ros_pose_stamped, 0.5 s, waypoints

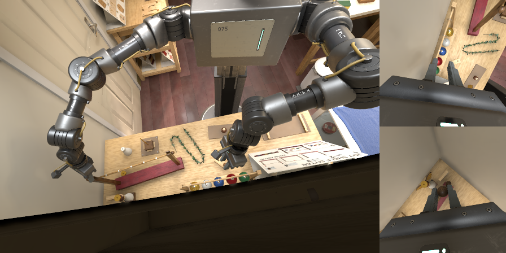R 663 -644 323, 41 -16 -90, -38 -92 -1, 24. L 565 -33 385, 28 -24 -93, -91 -37 -18, 26. Base. Camera 700 -60 1104, -36 -16 -92, -9 99 -14
right_pose: {position: {x: 0.6627, y: -0.6442, z: 0.3230}, orientation: {x: 0.956, y: -0.190, z: 0.221, w: 0.041}}
right_gripper: {position: 0.0242}
left_pose: {position: {x: 0.5650, y: -0.0328, z: 0.3851}, orientation: {x: 0.806, y: -0.561, z: 0.188, w: 0.020}}
left_gripper: {position: 0.0256}
base: {forward: 0.0000, left: 0.0000, turn_left: 0.000}

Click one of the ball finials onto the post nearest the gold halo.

right_pose: {position: {x: 0.6661, y: -0.6477, z: 0.3187}, orientation: {x: 0.955, y: -0.190, z: 0.222, w: 0.041}}
right_gripper: {position: 0.0003}
left_pose: {position: {x: 0.5685, y: -0.0361, z: 0.3835}, orientation: {x: 0.806, y: -0.562, z: 0.186, w: 0.020}}
